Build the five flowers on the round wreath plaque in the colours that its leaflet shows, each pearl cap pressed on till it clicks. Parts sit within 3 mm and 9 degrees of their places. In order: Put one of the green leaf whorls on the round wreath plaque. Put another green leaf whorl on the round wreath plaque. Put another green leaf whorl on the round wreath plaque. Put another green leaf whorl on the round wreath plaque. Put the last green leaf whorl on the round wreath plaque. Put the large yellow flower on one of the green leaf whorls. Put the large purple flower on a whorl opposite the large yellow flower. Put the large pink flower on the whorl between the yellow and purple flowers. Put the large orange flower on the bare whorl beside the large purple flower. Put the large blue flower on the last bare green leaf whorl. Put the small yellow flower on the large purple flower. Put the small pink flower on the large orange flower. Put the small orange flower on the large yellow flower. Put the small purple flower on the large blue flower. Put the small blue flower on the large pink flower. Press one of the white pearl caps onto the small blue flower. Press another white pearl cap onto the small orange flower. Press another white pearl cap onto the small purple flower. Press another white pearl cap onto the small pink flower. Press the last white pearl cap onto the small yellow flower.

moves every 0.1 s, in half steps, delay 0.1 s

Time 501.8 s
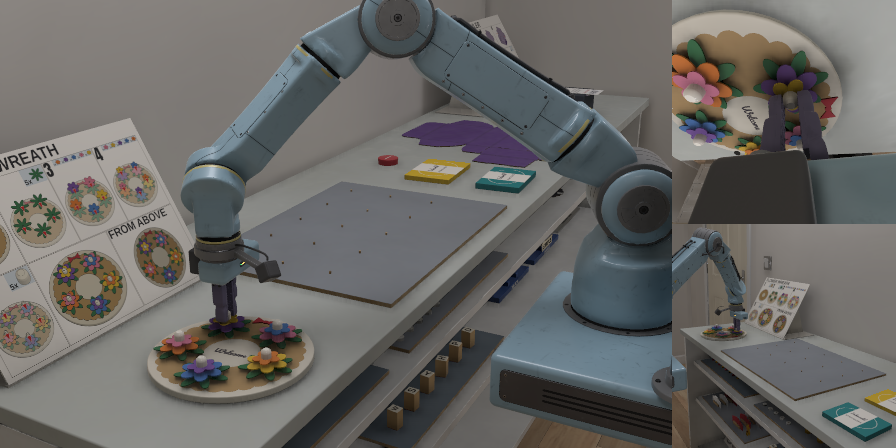C520 R457630525499600500541500591013e520526534

hold
hold
hold
hold
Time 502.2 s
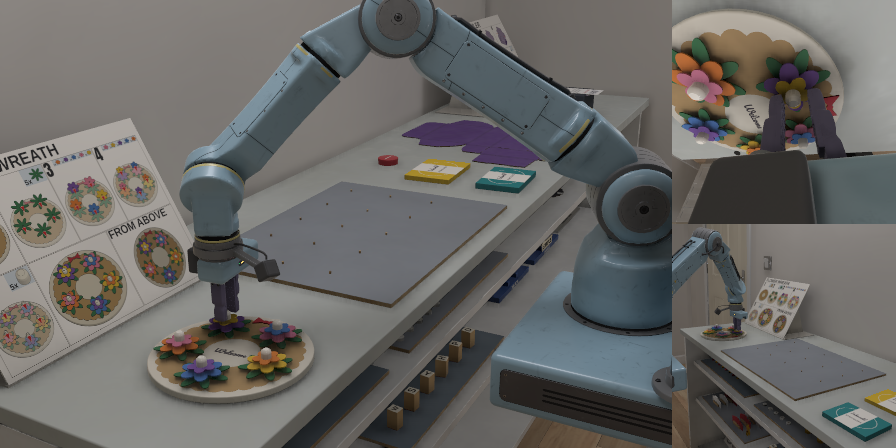C520 R457629525499600500541500591022e520526533

hold
R500488500
R500474500
R500462500
R501458498500500500506
R502438491
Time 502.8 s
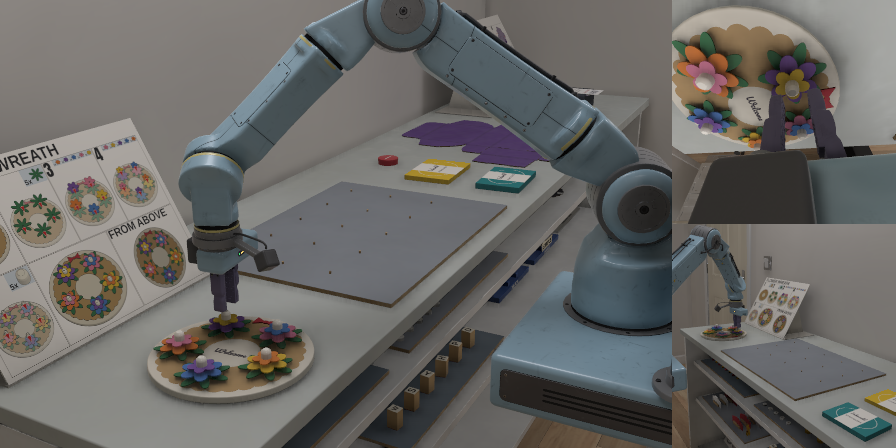C520 R457624525499600500541500591022e522524533

R507420482500500500518
R513418462
R520430444500500500517
R526456423
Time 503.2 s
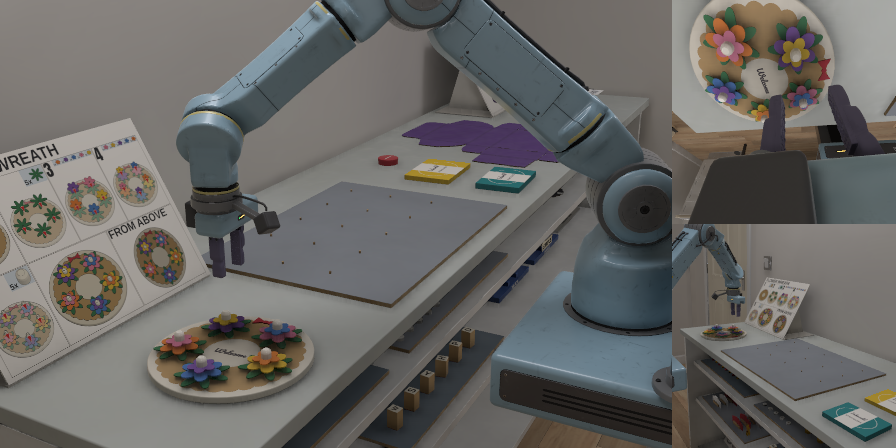C520 R459609520499600500541500591040e528516531

R530482411500500497517
R534496404
R533498406500500500514
R533500408500500500500
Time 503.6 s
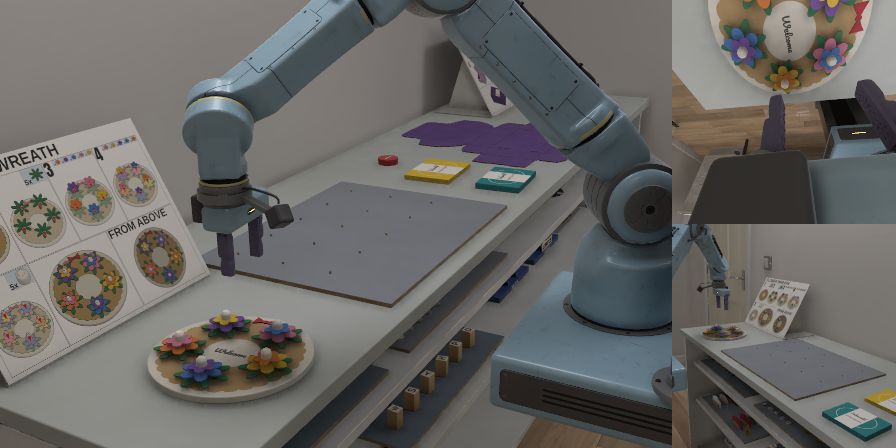C520 R465603502500600500541500591064e533511522

R531502414
R524500432
R518500453
R508500478
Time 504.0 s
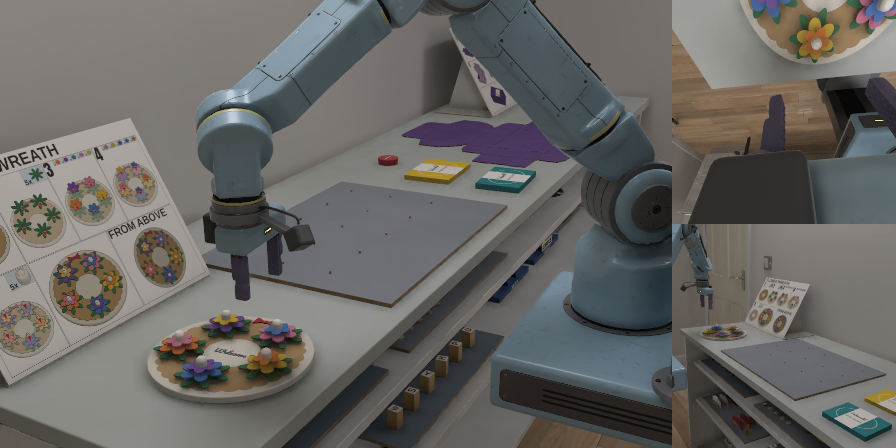C520 R471603484500600501541500591072e535510513

hold
R500500500
hold
hold
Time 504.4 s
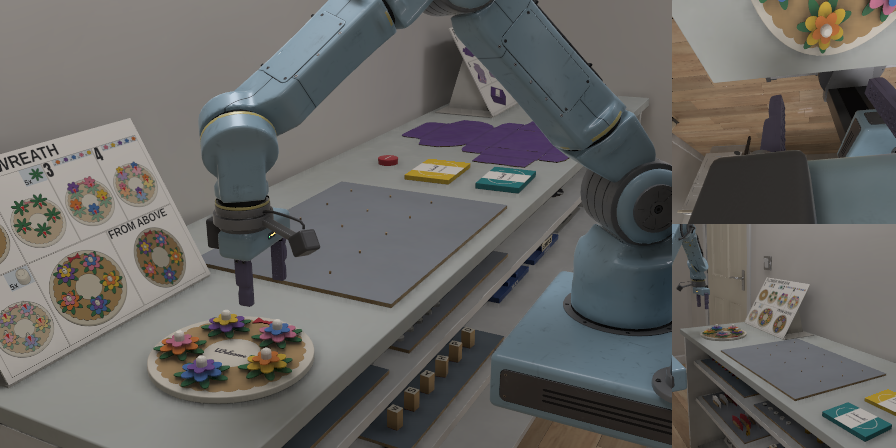C520 R472603481500600500541500591072e536510511

hold
hold
hold
hold
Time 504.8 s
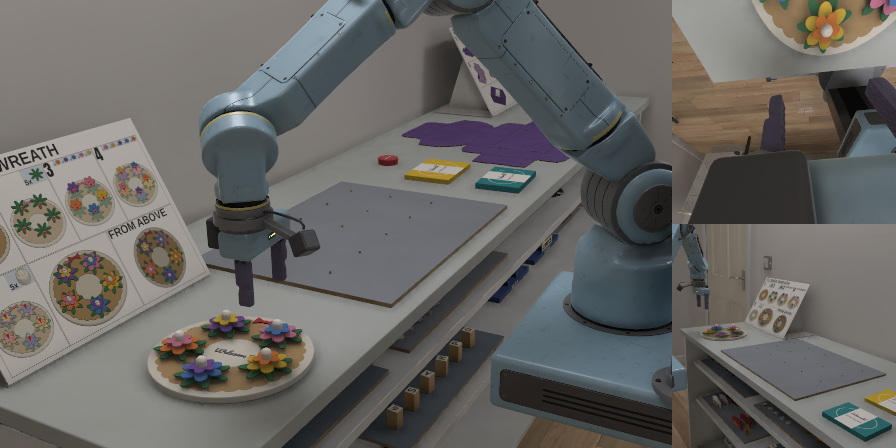C520 R472603481500600500541500591072e536510511

hold
hold
hold
hold
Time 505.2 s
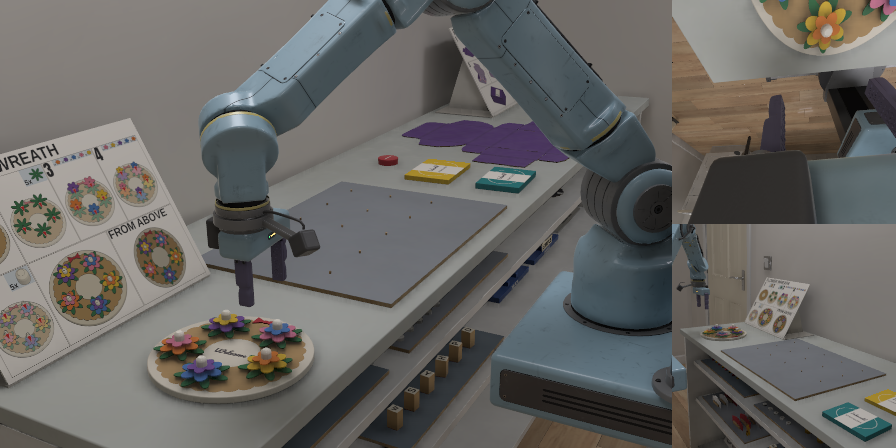C520 R472603481500600500541500591072e536510511

done
